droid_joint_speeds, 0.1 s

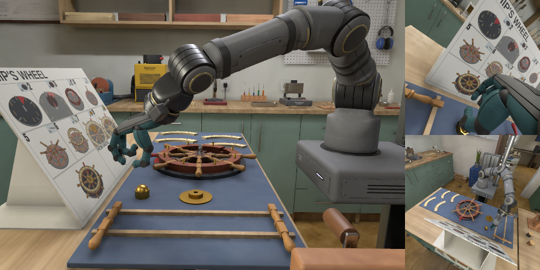R joints -58 55 -40 67 -6 44 67, 592 268 88, 8 -2 -100, 91 -40 8, 8, tips 14 24 90, 15 54 92, 6 36 62. Torso joints 578. Base. Camera 450 808 268, 1 -98 -21, -100 -2 1

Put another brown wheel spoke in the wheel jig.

[0.24, 0.28, 0.41, -0.38, -0.01, -0.48, -0.62, 0.89, 0.000, 0.000, 0.000, 0.000, 0.000, 0.000, 0.000, 0.000, 0.000, 0.000, 0.000, 0.000, 0.00]
